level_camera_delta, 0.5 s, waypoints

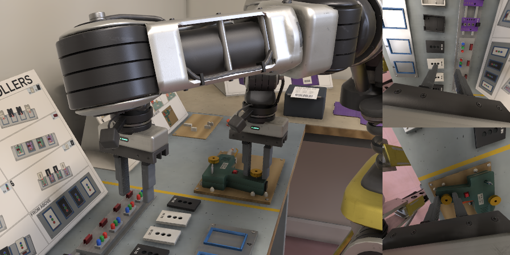R 135 441 882, 0 100 1, -91 0 41, 30. L -98 393 712, 0 100 0, -87 0 50, 41. Base. Camera 495, 0 36 93, 100 1 0

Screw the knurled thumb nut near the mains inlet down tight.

R500500500500501500482 L500500500500500500500 B500500500
